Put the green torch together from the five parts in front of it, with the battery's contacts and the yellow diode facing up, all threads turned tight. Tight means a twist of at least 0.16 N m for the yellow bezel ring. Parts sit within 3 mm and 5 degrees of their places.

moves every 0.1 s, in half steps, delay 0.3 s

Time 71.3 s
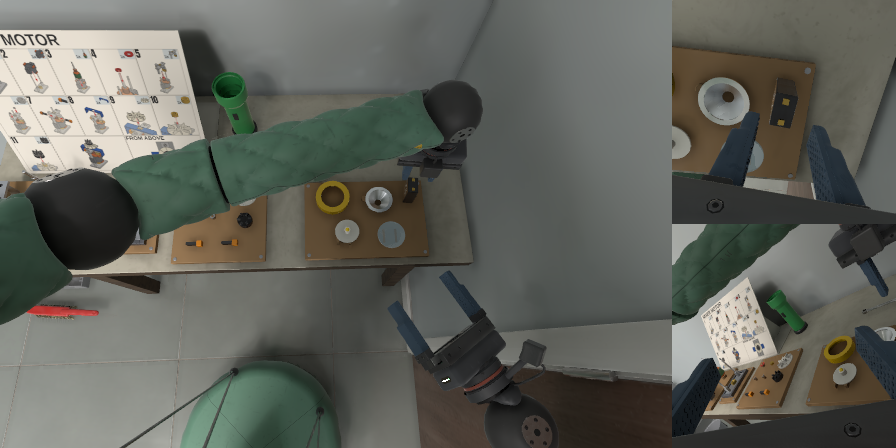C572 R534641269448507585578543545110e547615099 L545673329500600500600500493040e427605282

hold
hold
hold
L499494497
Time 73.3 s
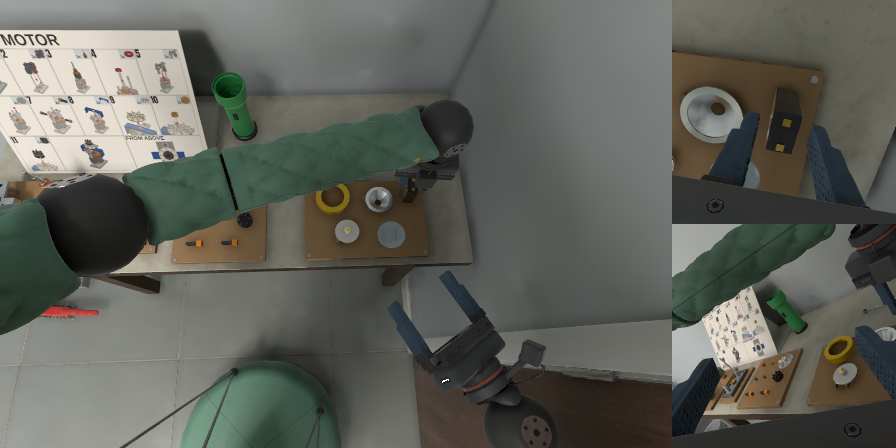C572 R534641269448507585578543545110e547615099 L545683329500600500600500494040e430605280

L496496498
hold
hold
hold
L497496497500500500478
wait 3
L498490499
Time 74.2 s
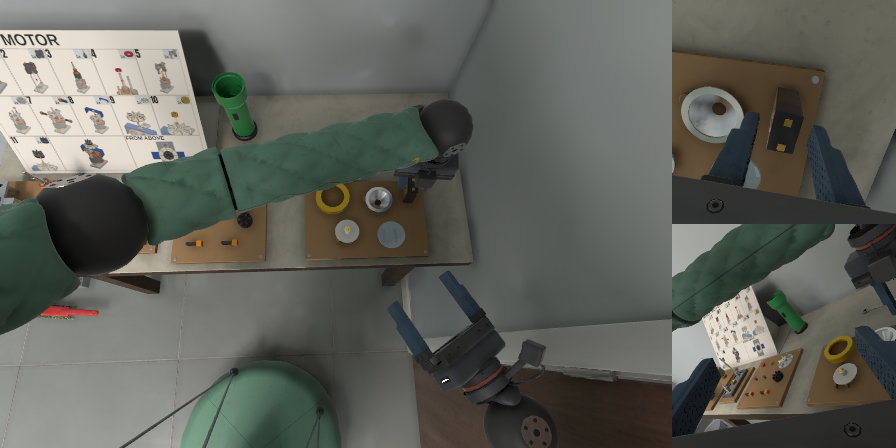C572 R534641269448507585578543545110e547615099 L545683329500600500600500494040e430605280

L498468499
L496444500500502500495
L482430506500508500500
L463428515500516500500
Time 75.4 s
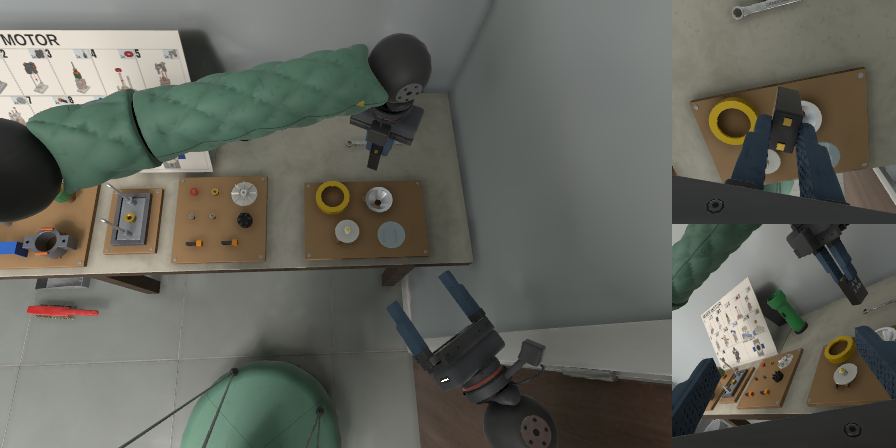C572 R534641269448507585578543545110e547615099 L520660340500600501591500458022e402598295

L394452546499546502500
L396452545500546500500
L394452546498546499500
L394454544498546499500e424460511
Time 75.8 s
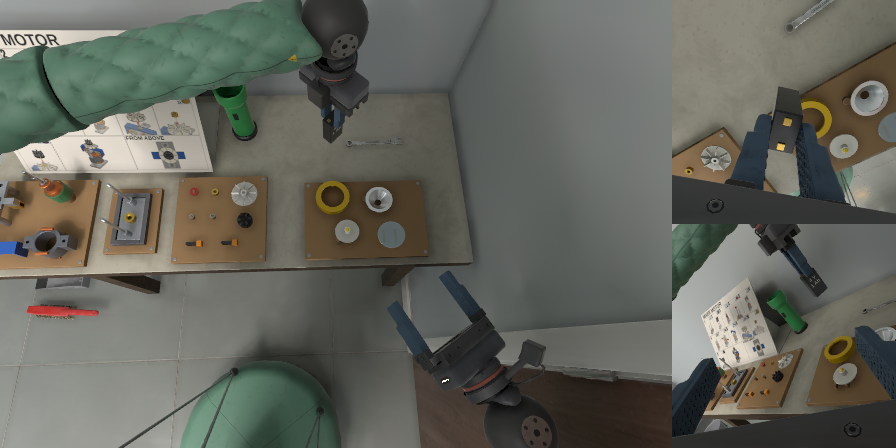C572 R534641269448507585578543545110e547615099 L499650350500600501571500430022e382591301

L391464547500548500500e424462505
L391476547500546500500e428464502
L394492544499544502500e435470499
L405504540500540500500
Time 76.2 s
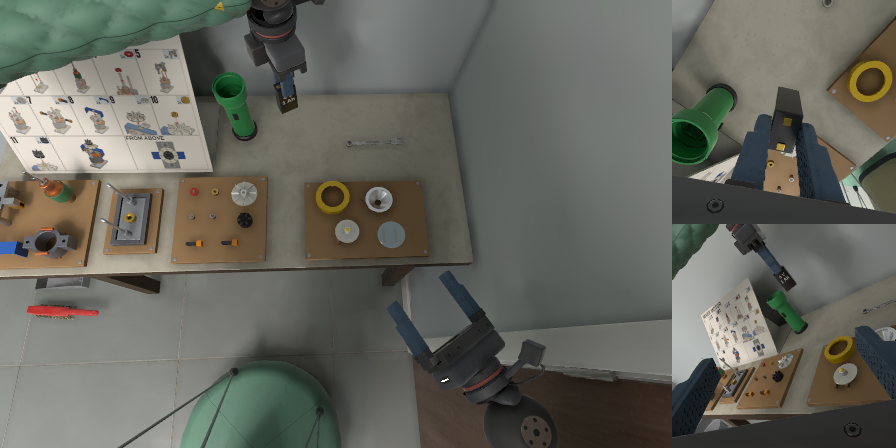C572 R534641269448507585578543545110e547615099 L477641360500600500544500410022e363581305

L427508530500530500500
L447506523502520501500
L476500510502510501500
hold
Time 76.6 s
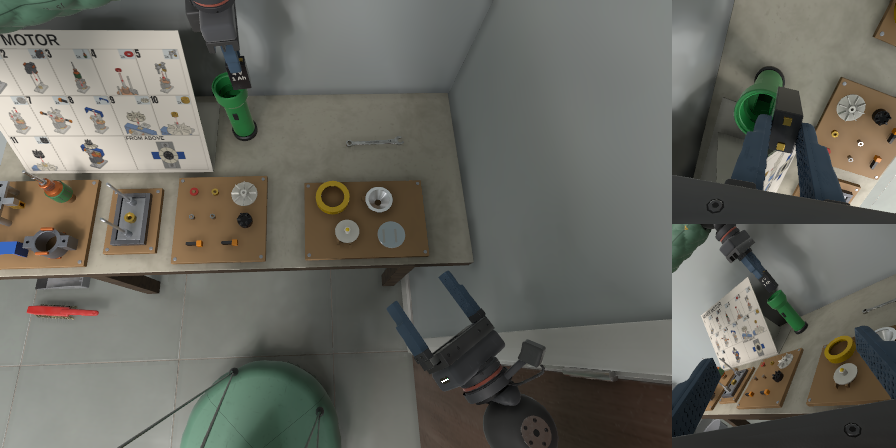C572 R534641269448507585578543545110e547615099 L455639370500600500513500401022e347575304

L497496497
L497496497500500500500
L499500497
L499514497
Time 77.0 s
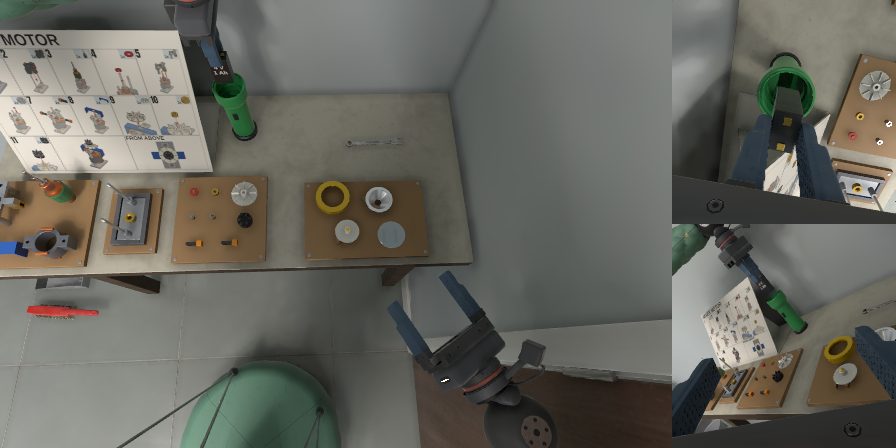C572 R534641269448507585578543545110e547615099 L448640373500600500503500400022e343573304

L499530497
L499540497502500501500
L500542496
L500536496
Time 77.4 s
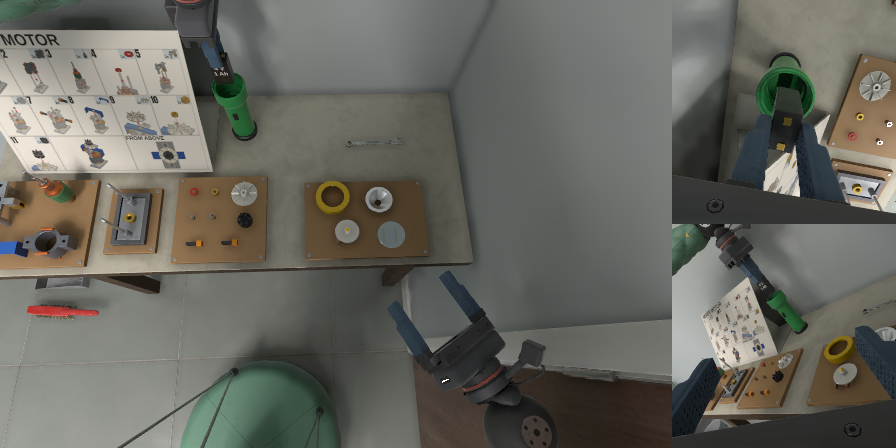C572 R534641269448507585578543545110e547615099 L448642373500600500503500400022e343574303

L500530496
L499522497503500499500
L499518497
L497514497
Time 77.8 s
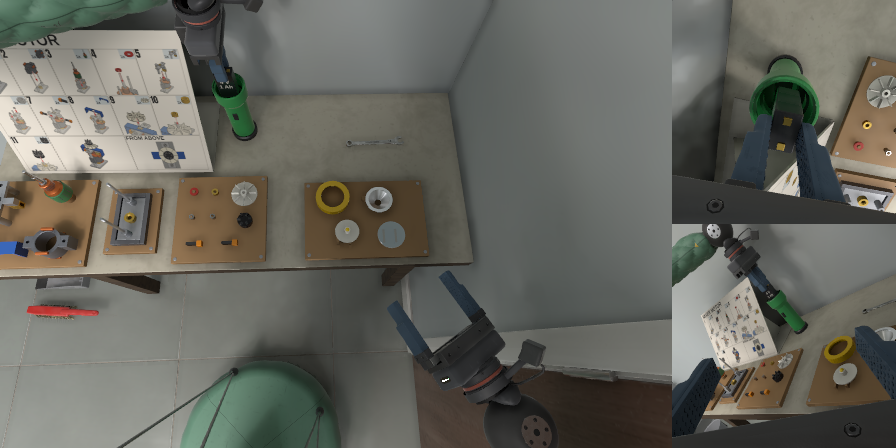C572 R534641269448507585578543545110e547615099 L449651372499600501503501400022e345577302

L499514497
L499520497
L499524497
L496530498
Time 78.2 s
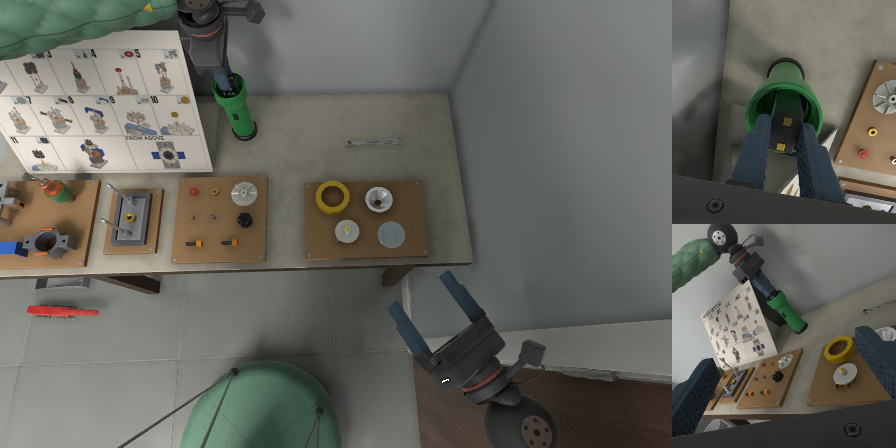C572 R534641269448507585578543545110e547615099 L449656372499600502503502400022e346579301

L496528498
L497522497
L499512497
L498504499
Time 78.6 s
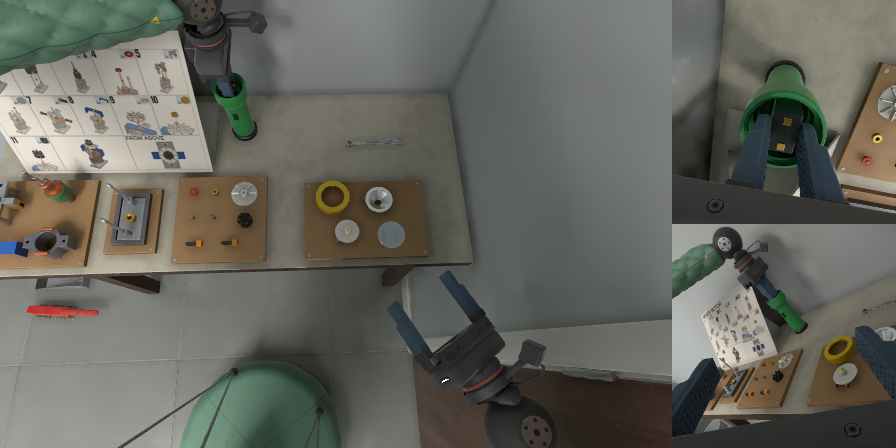C572 R534641269448507585578543545110e547615099 L449661372499600502503502400022e347581301

hold
hold
L497496497500500500510
L497496497500500500505
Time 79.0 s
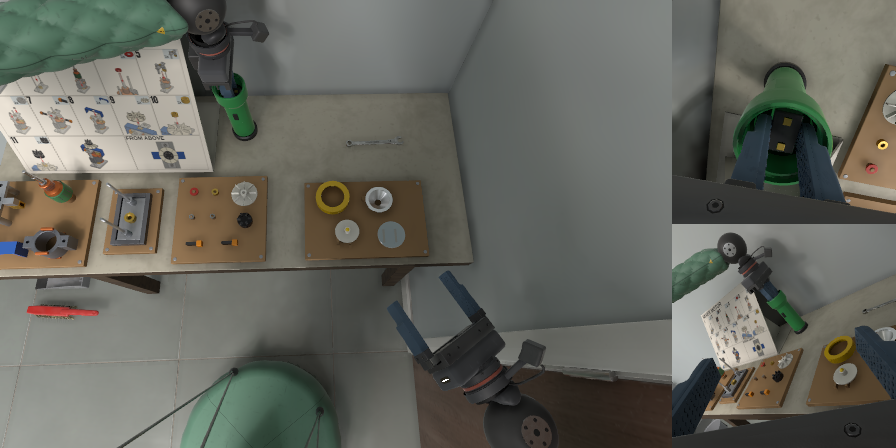C572 R534641269448507585578543545110e547615099 L449665372499600502503502400022e348583300

hold
L498498499
L498498499
hold
hold
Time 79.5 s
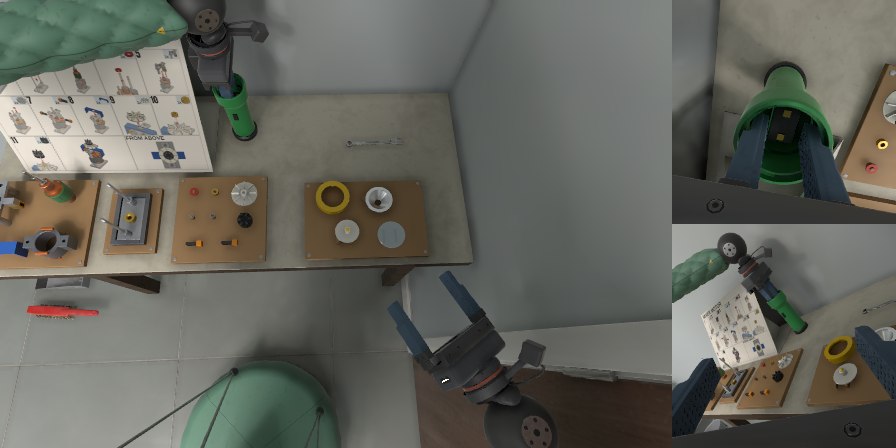C572 R534641269448507585578543545110e547615099 L449665372499600502503502400027e348583300

L499470497
L500440496500500500503
L510414487
L524412469
L550438443498498499500
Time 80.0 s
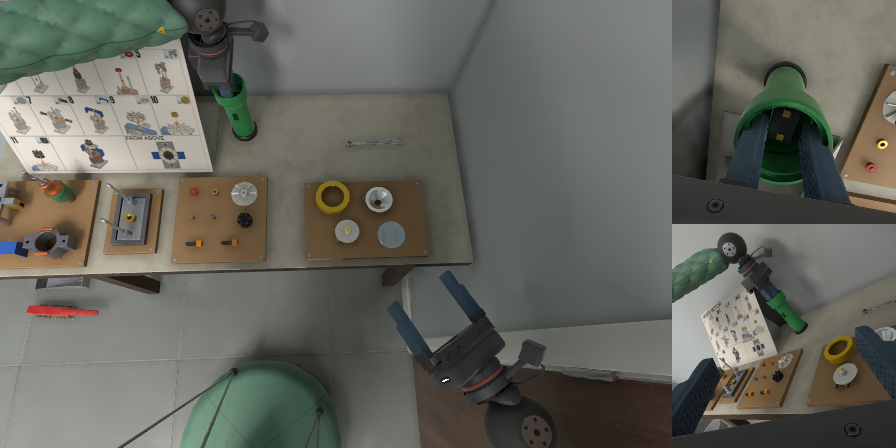C572 R534641269448507585578543545110e547615099 L449664372499600502503502400027e348582300

L573476420498496499500
L585506408
L582522409500498500500e551540491
L577538411500496500500
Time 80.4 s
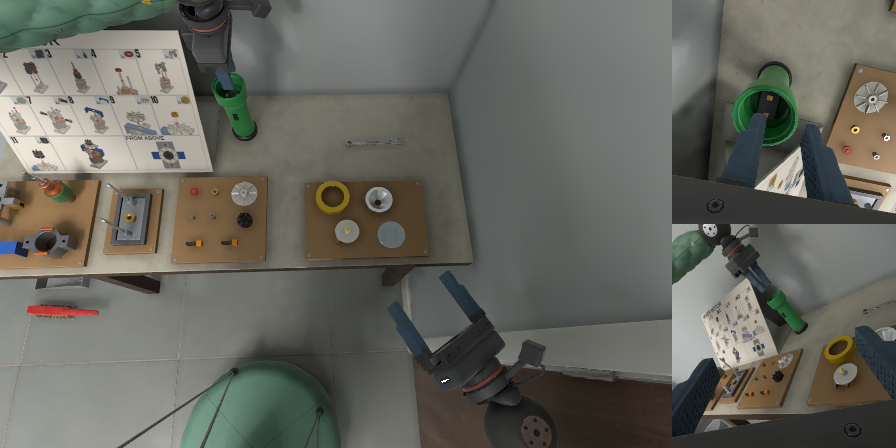C572 R534641269448507585578543545110e547615099 L454648366500600502504502400030e346577303

L573550414498496499500
L575556415498496499500
L574554418
L575556415500498500500
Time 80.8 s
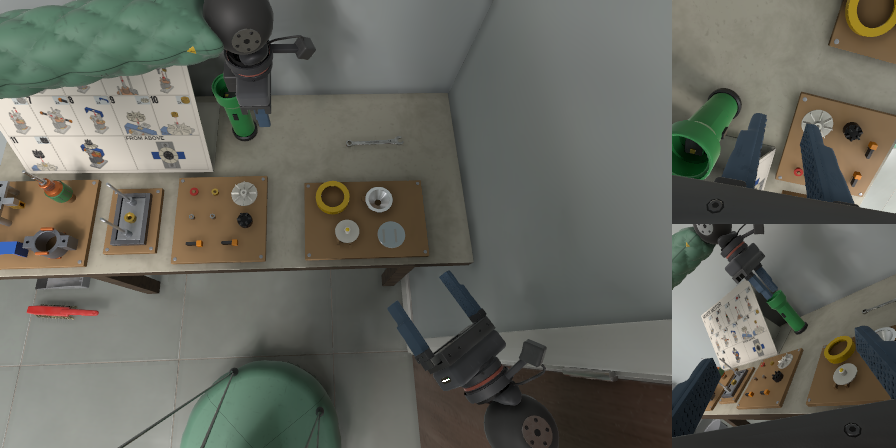C572 R534641269448507585578543545110e547615099 L472652348499600501506501400030e355585301

L574554418501496498500
L575556416
L572556418500498500500
L565560423498498499500
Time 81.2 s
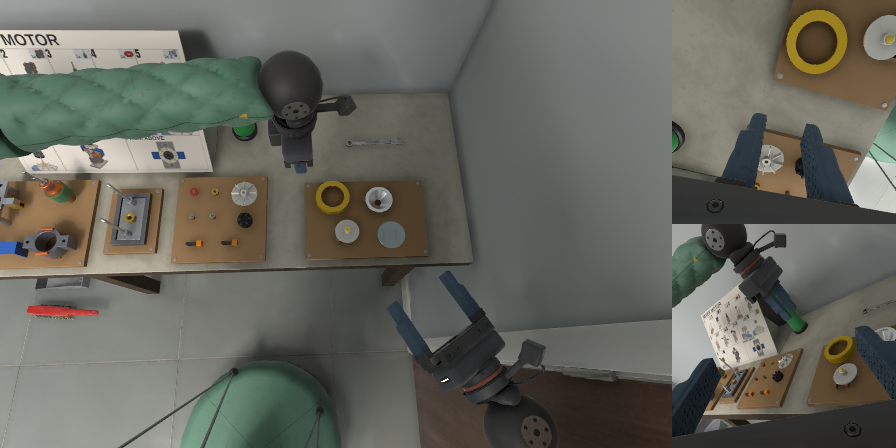C572 R534641269448507585578543545110e547615099 L488664330499600500508501400030e368594298

L556562435498496499500
L538556455
L526546470e534528475
L507524488
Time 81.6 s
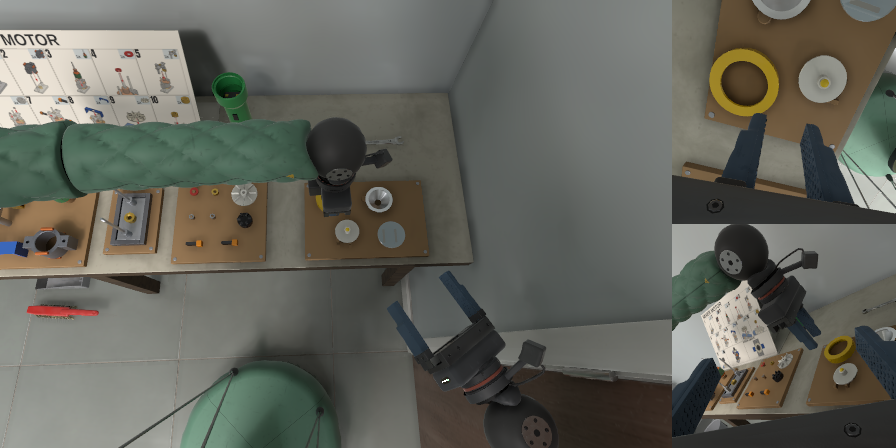C572 R534641269448507585578543545110e547615099 L504677313500600500510500401030e381603292

hold
hold
hold
L501514498
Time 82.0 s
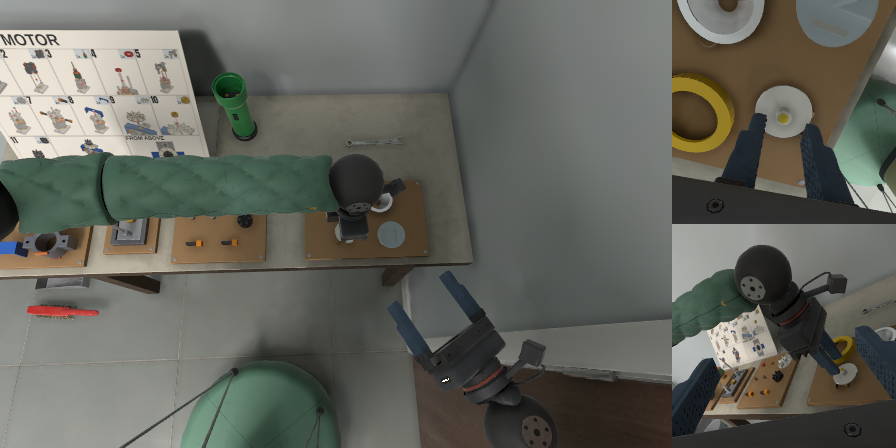C572 R534641269448507585578543545110e547615099 L510687307499600499512499401030e387609287

L503532499
L501528498
L498514499
hold
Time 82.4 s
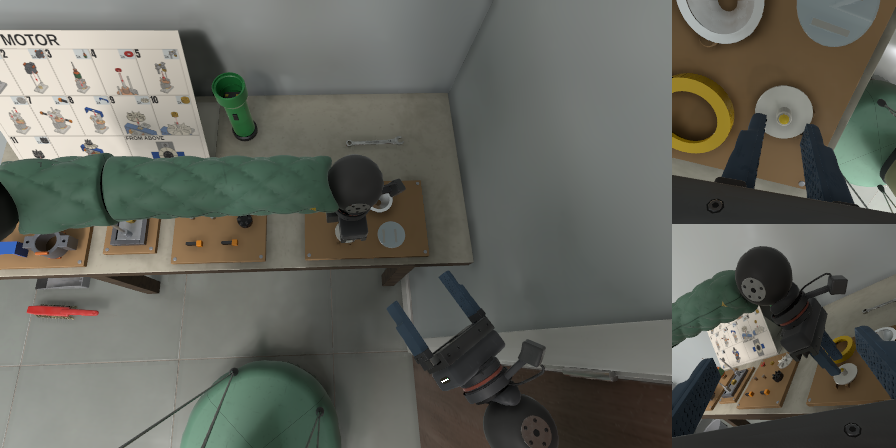C572 R534641269448507585578543545110e547615099 L510688307500600500512500401030e388609287

hold
hold
L498496499501500498479
hold
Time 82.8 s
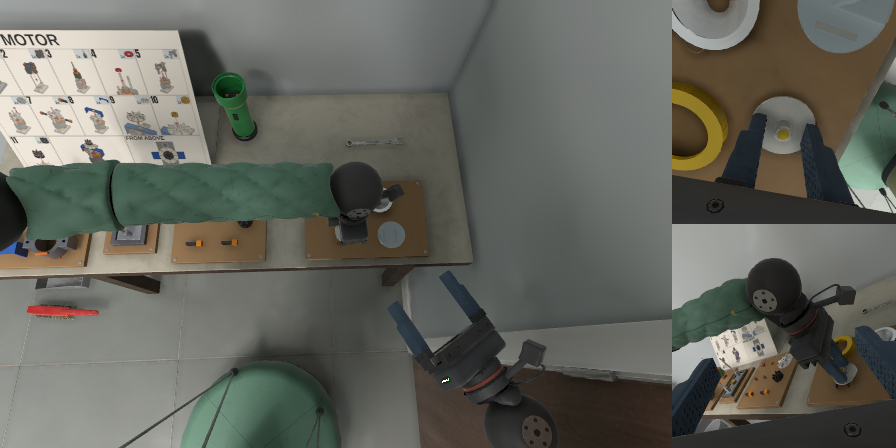C572 R534641269448507585578543545110e547615099 L510693307500600499512500401030e389610286

hold
hold
hold
hold
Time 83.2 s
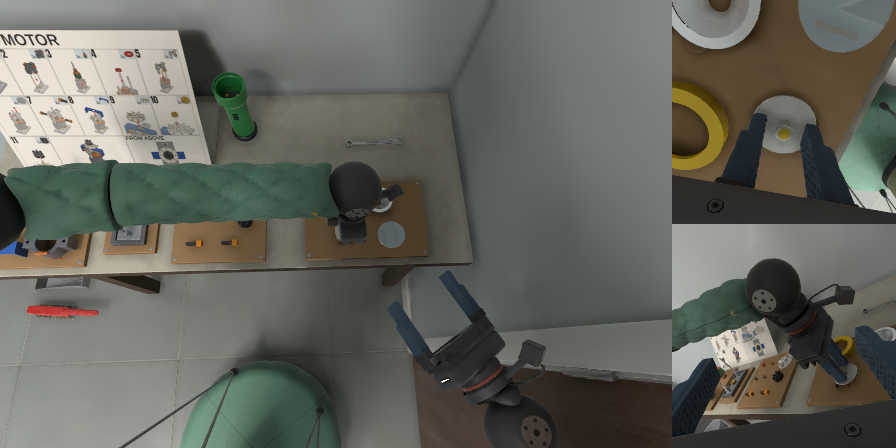C572 R534641269448507585578543545110e547615099 L510693307500600500512500401030e388610286

L499484497500500500496
L499460497
L493440506
L483430515500498500500
L467432532
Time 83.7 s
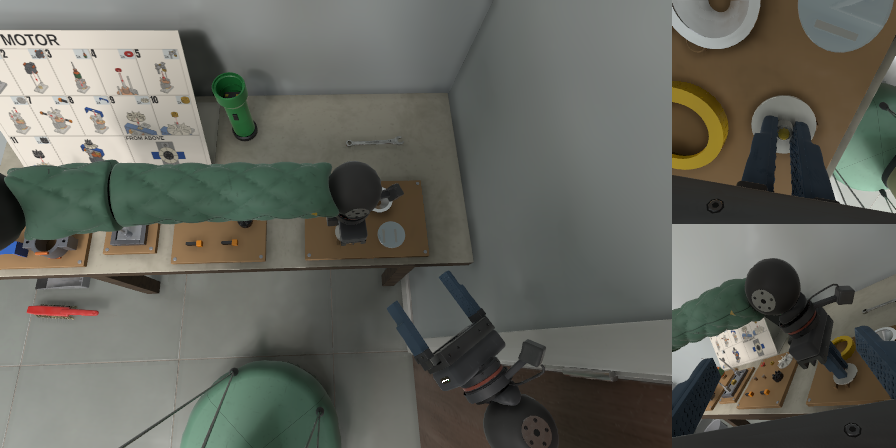C572 R534641269448507585578543545110e547615099 L510692307500600500512500401012e388610286

L444438555500498500500
L428448572500498500500
L423450578
L426450577500498500500e448468519
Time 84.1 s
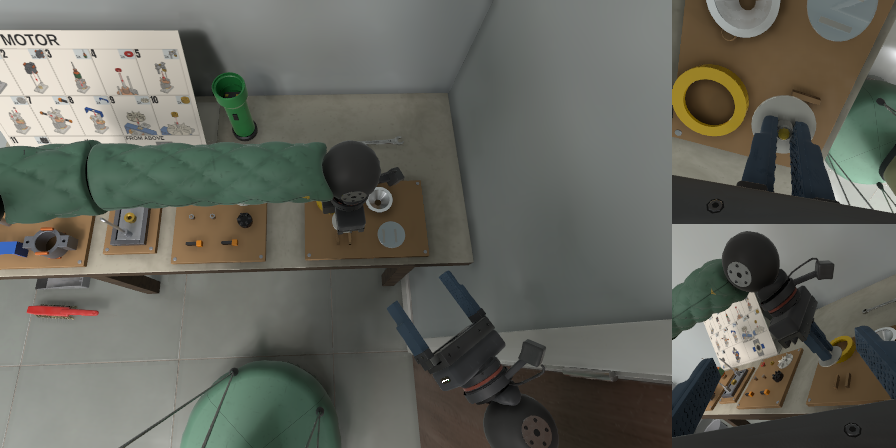C572 R534641269448507585578543545110e547615099 L507679311500600500513500401012e383605291

L426450577499496502500e450468516
L425448579
L423448578502498501500
L423448578502498501500
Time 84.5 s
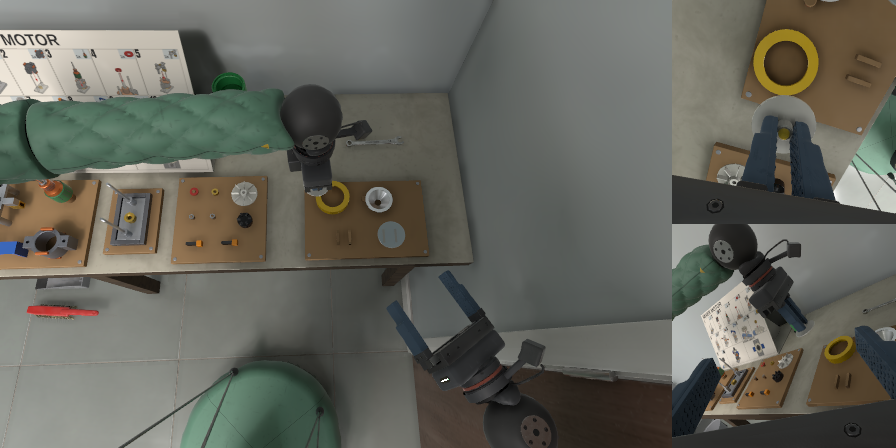C572 R534641269448507585578543545110e547615099 L492669327500600500514500401012e370597296

L424452576500496500500
L420456581
L417468582500498500500
L421482579500498500500
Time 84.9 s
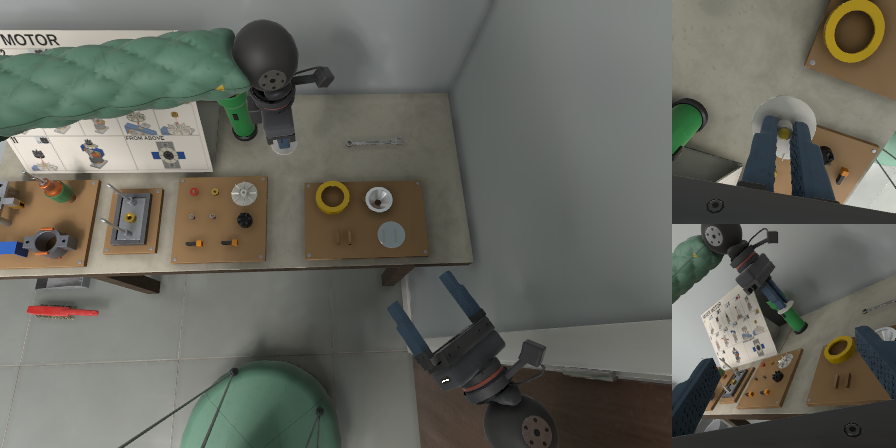C572 R534641269448507585578543545110e547615099 L476658343500600500516500401012e359589299

L425498579500496500500
L438508565
L451508549
L468502530
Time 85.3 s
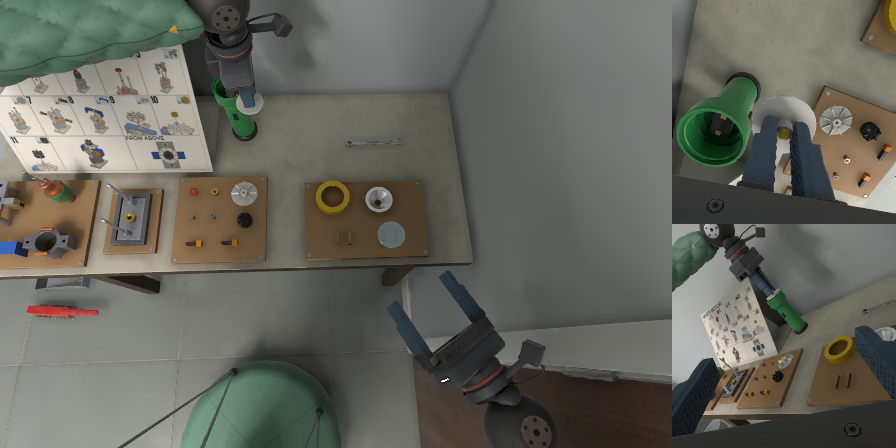C572 R534641269448507585578543545110e547615099 L460652361500600500518500402012e350582301

hold
hold
hold
hold
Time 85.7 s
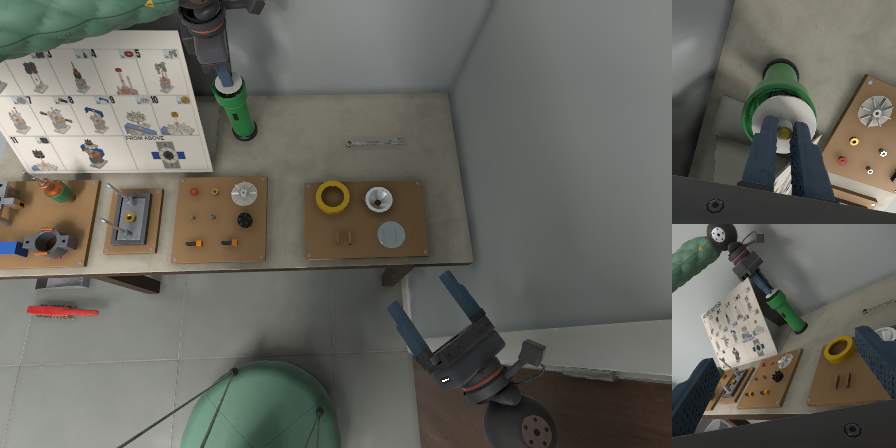C572 R534641269448507585578543545110e547615099 L449654372500600499519499402012e347580301

L496506498
L494514498
L495516496
L497512497
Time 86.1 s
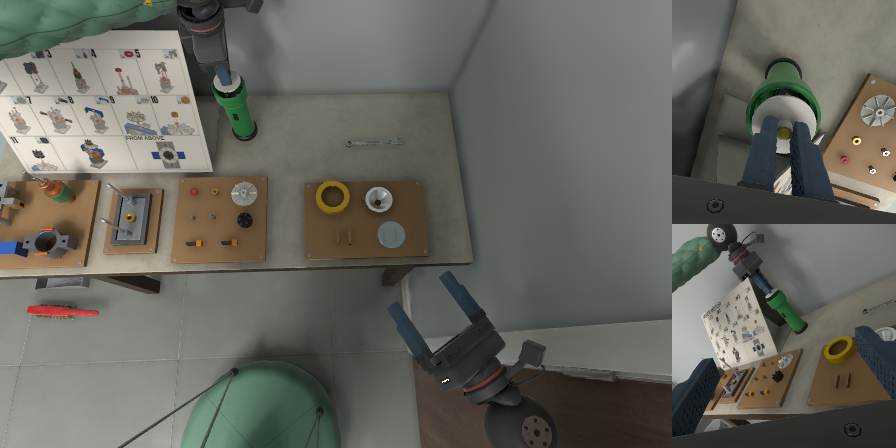C572 R534641269448507585578543545110e546615099 L449654372500600500519500402012e346580301

L499510497
L499510497
L499514497
L496520498
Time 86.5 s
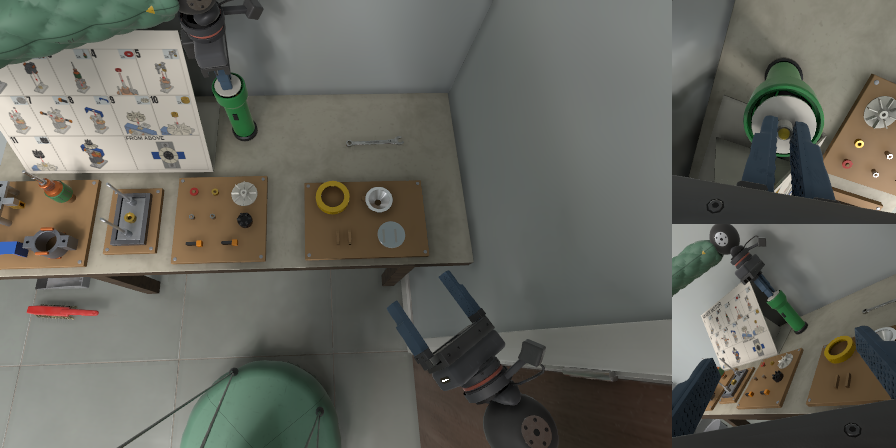C572 R534641269448507585578543545110e547615099 L449657372500600500519500402012e347581301

L496520498
L498516499
L499510497
L499504497
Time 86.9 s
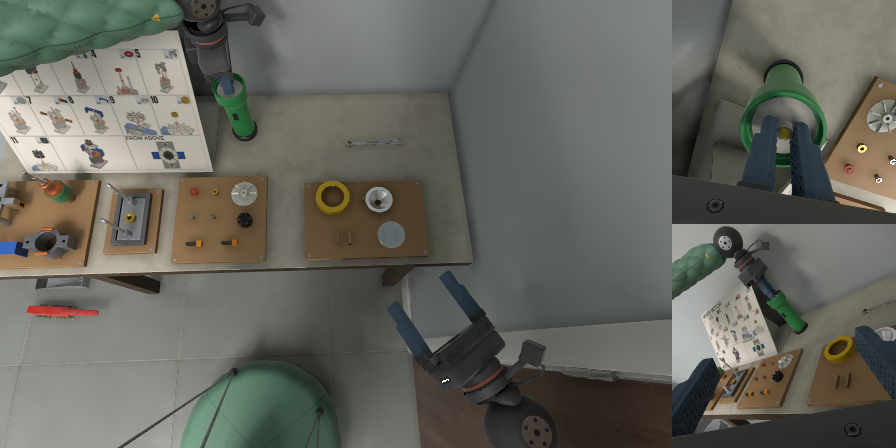C572 R534641269448507585578543545110e547615099 L449661372500600500519500402012e348583300

hold
hold
L499500497500500500510
hold
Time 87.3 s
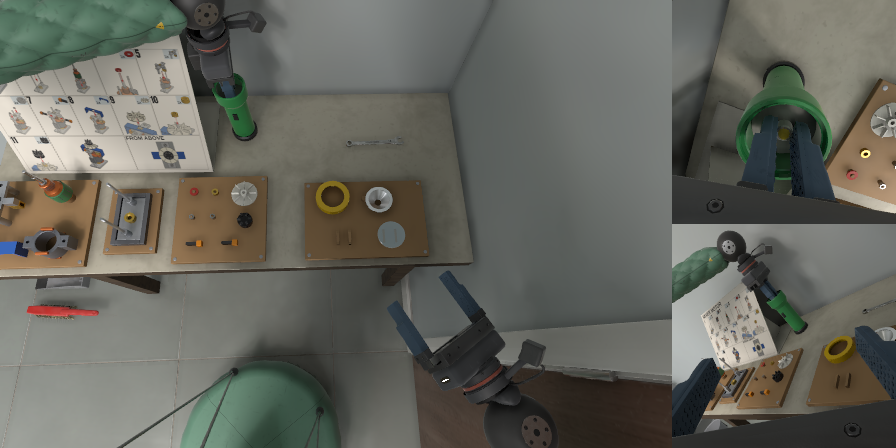C572 R534641269448507585578543545110e547615099 L449664372500600500519500402012e348584300

hold
hold
L498496499
hold
hold
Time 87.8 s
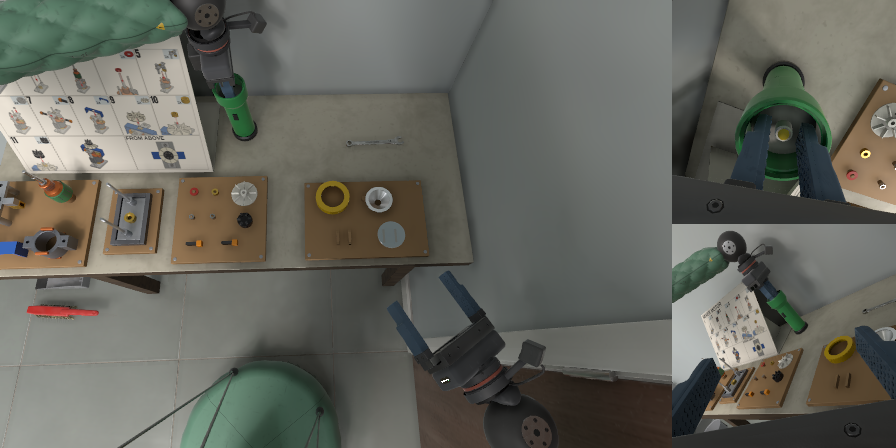C572 R534641269448507585578543545110e547615099 L449664372500600500519500402022e349584300

hold
L497470497
L500440496501500498540e493488506
L515416489502498494540
L538420473503498488540
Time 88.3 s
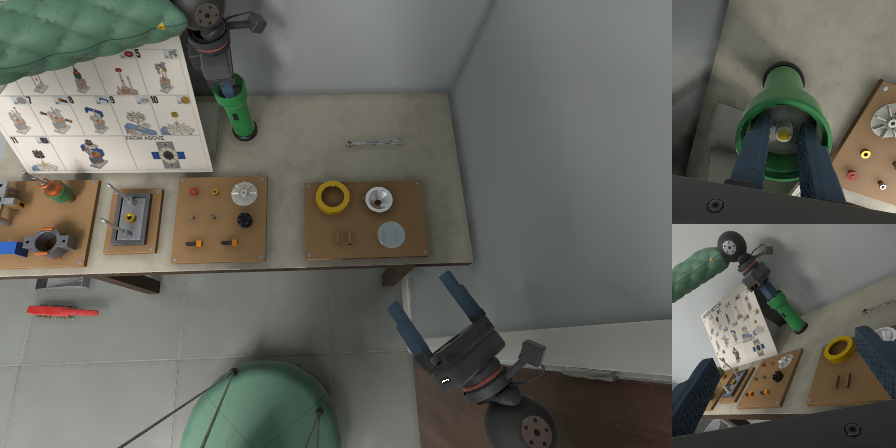C572 R534641269448507585578543545110e547615099 L449664372500600500519500402022e349584300

L571444456506498481540
L599480440506498475500
L611510432508498471500
L611526434509498469500
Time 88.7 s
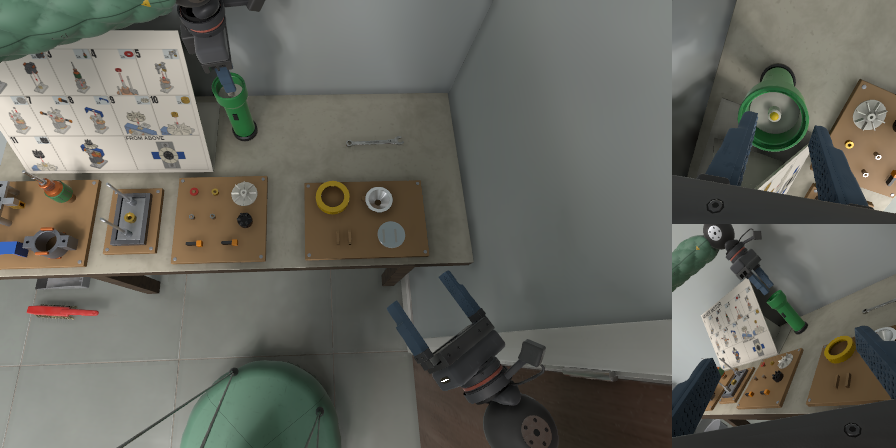C572 R534641269448507585578543545110e547615099 L453650370504600501520500402054e345581300

L605542438508498466500
L597550441507498468500
L597556439507496468500
L597556441509496469500
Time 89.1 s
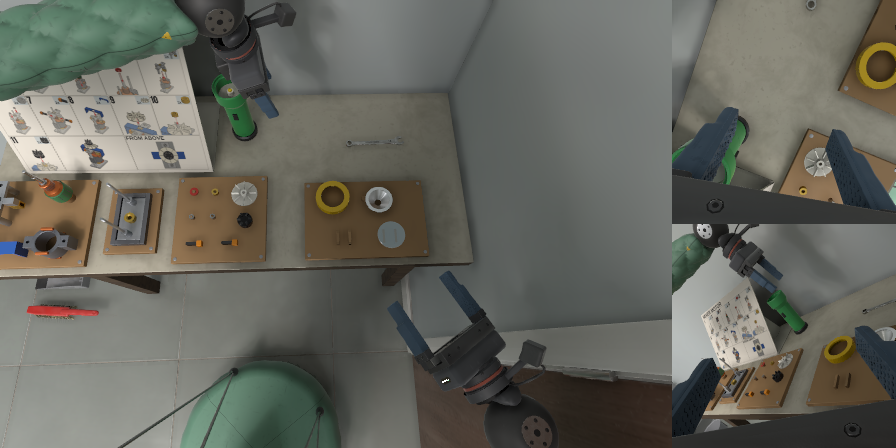C572 R534641269448507585578543545110e547615099 L475650357523597507522502402072e350589296

L599558440509498469500
L597556441509498469500
L595554440507498468500
L595558440507498468500
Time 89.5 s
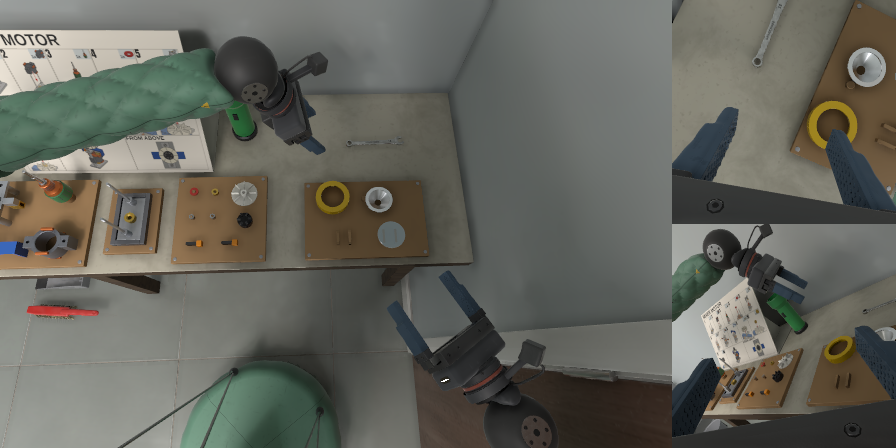C572 R534641269448507585578543545110e547615099 L496662345544589513525502403072e357604288

L585560447507498468500
L573562455507498473500
L551556467505498478500
L528542479504498484500
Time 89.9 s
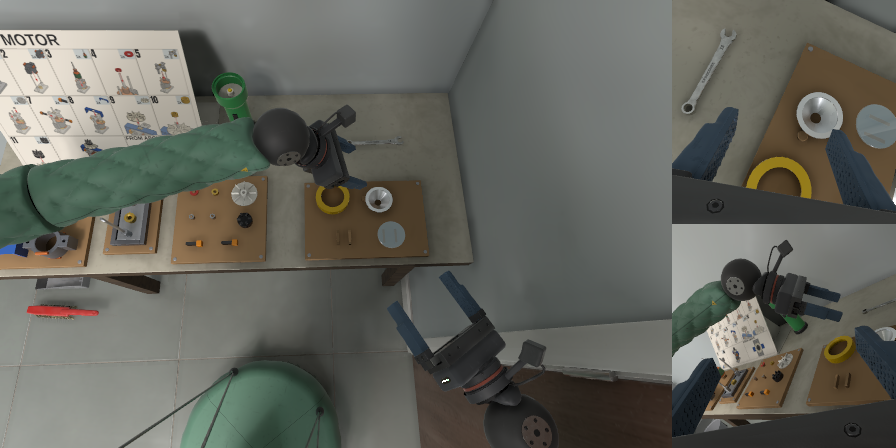C572 R534641269448507585578543545110e547615099 L517674333562576517526501403072e367618276

L510524491502498490500
L501506498
hold
hold
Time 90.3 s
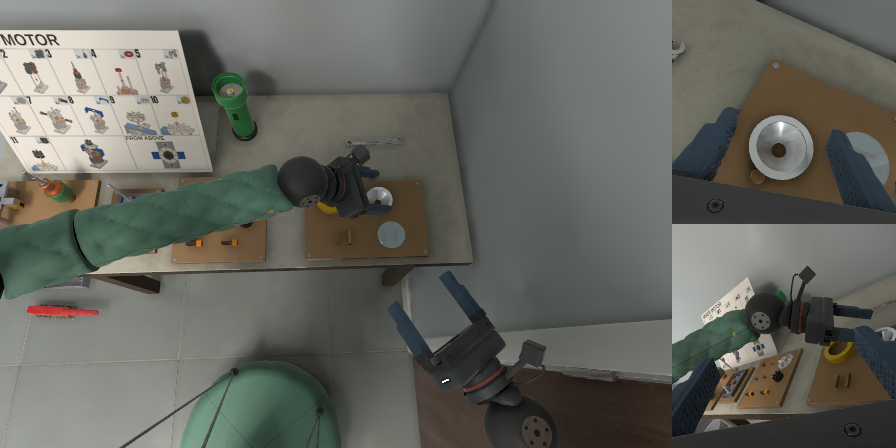C572 R534641269448507585578543545110e547615099 L529686326573565521527500404072e374627266

L499508497
L499518497
L497518497
L499510497
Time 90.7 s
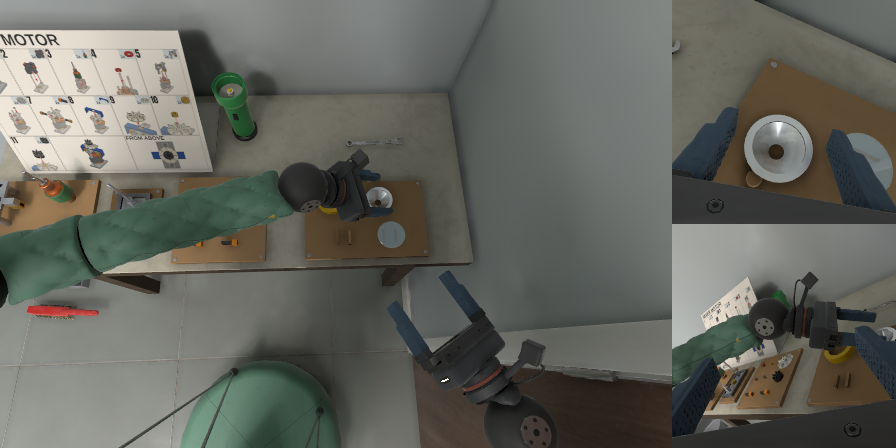C572 R534641269448507585578543545110e547615099 L529687326574563521528500404072e375627265

hold
hold
L496498498
hold
